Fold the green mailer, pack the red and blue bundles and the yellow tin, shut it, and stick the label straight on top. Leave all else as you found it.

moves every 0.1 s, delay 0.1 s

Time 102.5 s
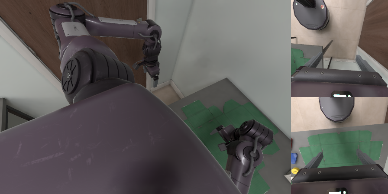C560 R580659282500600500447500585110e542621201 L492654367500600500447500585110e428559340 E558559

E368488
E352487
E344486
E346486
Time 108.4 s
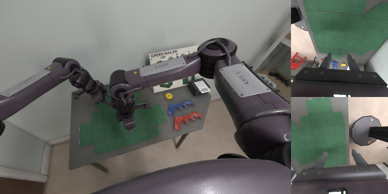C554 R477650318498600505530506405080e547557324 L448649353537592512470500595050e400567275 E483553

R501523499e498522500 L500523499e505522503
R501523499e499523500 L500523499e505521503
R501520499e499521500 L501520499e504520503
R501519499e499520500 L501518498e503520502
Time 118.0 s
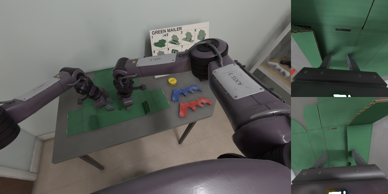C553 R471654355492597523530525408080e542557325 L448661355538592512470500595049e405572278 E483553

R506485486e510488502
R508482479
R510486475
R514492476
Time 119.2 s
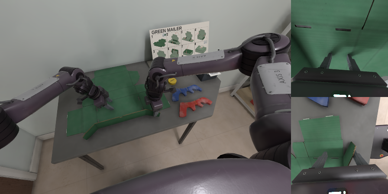C554 R508653345497600509534509406080e574552321 L447660355538592512470499595049e404572278 E483553

R472508533493470496500
R466505521498465499500
R461503508500460500500e453497503
R456503499501456500500e451495500
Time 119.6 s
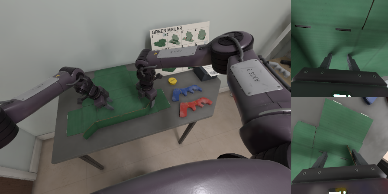C554 R494656357500600499580499439080e550552325 L447660354538592512470500595049e404572278 E483553

R455502487501454501500e458494497 Le506504502
R459500476501455501500
R468500467500459501500
R477502461500464500500
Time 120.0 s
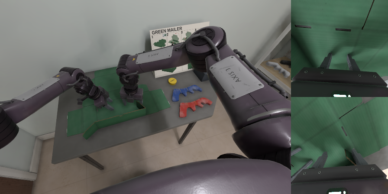C554 R478657350500600500600500495080e538550324 L448661354538592512470500595049e404572278 E483553

R486502463500473500500
R493502468500483500500
R498501483500492500500
R501500499
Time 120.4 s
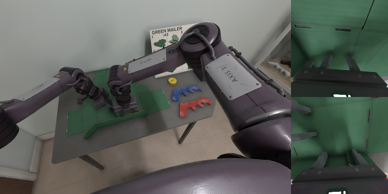C554 R472658335501600500595499531080e533547323 L448661354538592512470500595049e404572278 E483553

R506497516
R511493528
R520490528
R526489525501501501500e518487502
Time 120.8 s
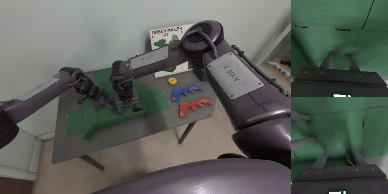C554 R475655343500600500595500532080e534546323 L448661354538592512470500595049e404572278 E483553

R523485531508500503500e524486502
R517482540515500505500e525486501
R514490543512500505500
R513499543505500503500e508510502
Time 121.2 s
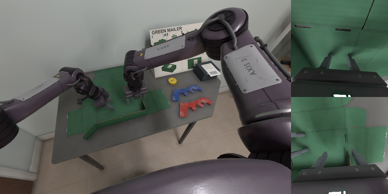C554 R484649358495599514595500531080e545540324 L447661354538592512470500595049e404572278 E483553

R514509543498500501500e502523503
R514514543495500501500e492529503
R514516540494500501500e480529500
R513514537495500500500
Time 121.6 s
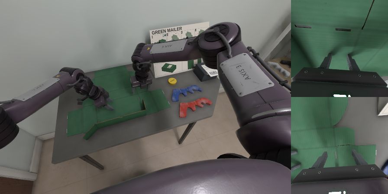C554 R490653377493599511595504531080e546548325 L447661354538592512470500595049e404571278 E483553

R509509527497500500500
hold
R501500502
hold
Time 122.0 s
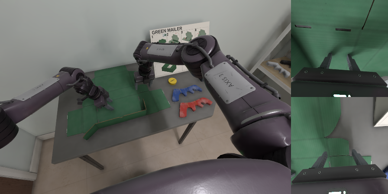C554 R493657386493600506595505531080e537555324 L448661354538592512470500595049e404572278 E483553

R501500500500500500500
hold
R500502499
R500507500
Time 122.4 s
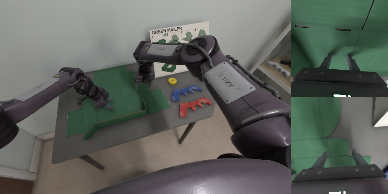C554 R493657386493600506595505532080e537556324 L448661354538592512470500595049e404572278 E483553

R500513500e491516497
R500514500e491517496
R499511499e492512496
R493505497e490508496
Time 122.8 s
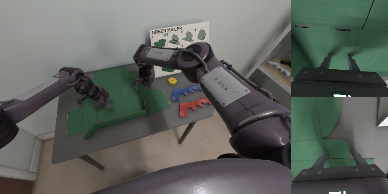C554 R493661386493600506595505531080e534560323 L447661354538592512470500595049e404572278 E483553

R489502495
R490498495
R494492496499500502500
R493486496499499504500
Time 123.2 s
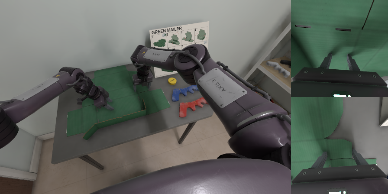C554 R491660385493600507595504531081e533560323 L447661354538592512470500595049e404571277 E483553

R491482495498499505500
R486477494497499507500
R482474492497499508500
R475474490497499509500
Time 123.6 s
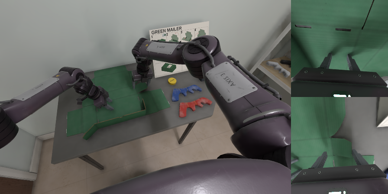C554 R489652385488599505594510531082e537556324 L447661354537592512470500595049e403572278 E483553

R471478489496499511478
R469485489496498512500
R470494489496498513460
R470506489495498514466
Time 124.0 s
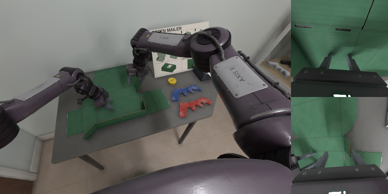C553 R477641382473596500591526532059e541551325 L447661355538592512470499595049e404572279 E483553

R472517490495499513500
R476526491497499510500
R478527492498499509500
R486527495
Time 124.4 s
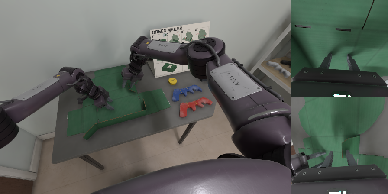C554 R467650377459591494586541532040e539559324 L448661354538592512470500595049e404572278 E483553

R493526497
R498517499
R502505500
R506494501501501498500
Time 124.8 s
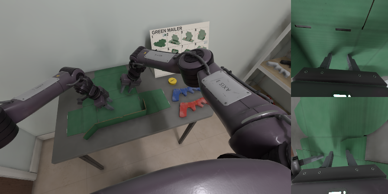C554 R465657377457590494585542532040e536564323 L448661354538592512470500595049e404572278 E483553

R509485503501501495500 L502510496
R513481504503501491500 L500500497
R515484500505501487540 L496489498500503502531
R516491484507501487500 L486481499503514507500
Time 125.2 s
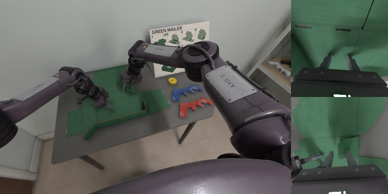C554 R470650377470595499590529532040e538556322 L447659353537592511472500596050e403570276 E483553

R515495467510502488500e527495504 L476479498506524512500
R510501458510502489500e521503501 L472483499507530513500
R500509454508501491500e503508500 L470489502507535513500
R492516452506501492500 L469496506507539513500
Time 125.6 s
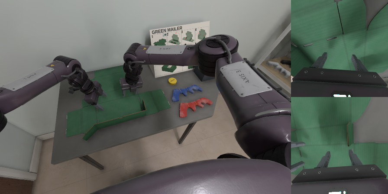C554 R473651361485598513594510532074e547556324 L435652354523597507517489598080e404560280 E483553

R490518452506501492500 L469502507506540512500
R491517461505501494500 L471503507506540511500
R496517477 L471504504506540510500
R500516490 L469506502506540510500
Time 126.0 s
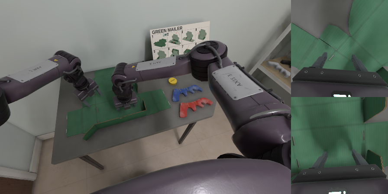C554 R470658346494598520595500531080e543559323 L423653357511599506566488574080e410556282 E483553

R501516497 L467507501506541511500
R500512499 L474506500505531508500
L487503500502514504500
hold
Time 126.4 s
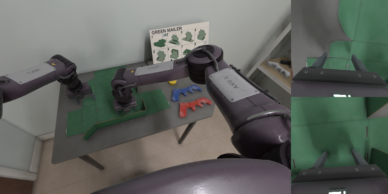C554 R470661346493598520595500531080e541562324 L410656359502599510595495531080e408554284 E483553

L501501500500500500500
hold
hold
L501507499
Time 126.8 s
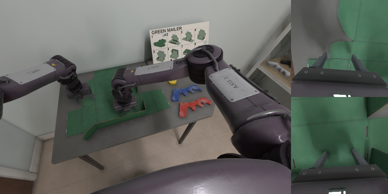C554 R470661346493598520595500531080e540562324 L410656359502599510595495531080e408554283 E483553

L502513499
L502514499
L501511500
L506507502
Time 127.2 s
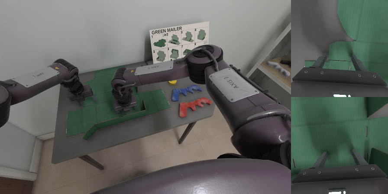C554 R470661345494598520595500531080e540562324 L411661359502599510595495531080e410558284 E483553

L511502503
L511497502500501499500
L509492502501501498500
L509486502501501496500
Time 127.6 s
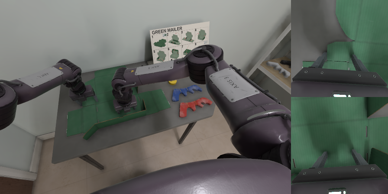C554 R470661346494598520595500531080e541561324 L413660360501599510595496531082e412557285 E483553

R500512499 L511481502501501495500
L515477503502501494500
L519475504503501492500
L525475506503501490500
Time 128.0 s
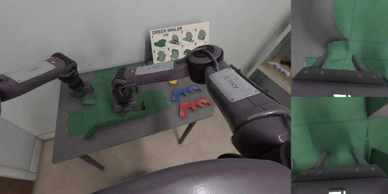C553 R470661346494598520595500531080e541562324 L416650361507599512595490530082e407551283 E483553

L530477508503501489478
L532484509503501488500
L531492508503502487460
L530504508504502486460
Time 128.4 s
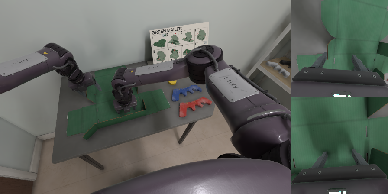C553 R470661346493598520595500531080e540562325 L426641365521596516593475528066e405549282 E483553

L528516508504501486474
L524525507503501489500
L522528507503501492500
L516527504502500495500
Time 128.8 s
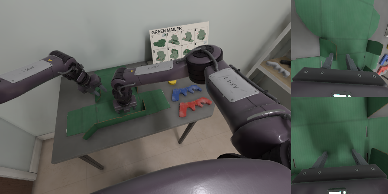C554 R470661346494598520595500531080e541562324 L437649367536591520588460524040e406557282 E483553

L508526501
L502518500
hold
L496494499500500502500
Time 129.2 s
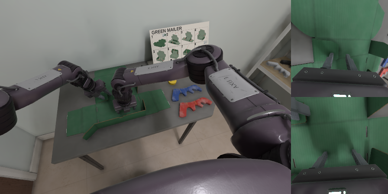C554 R470661346493598520595500531080e540562324 L439657368538590521587458524040e409562283 E483553

L492485497498500505500
L488481496497499509500
L484483495496499513500
L480489494495499516500
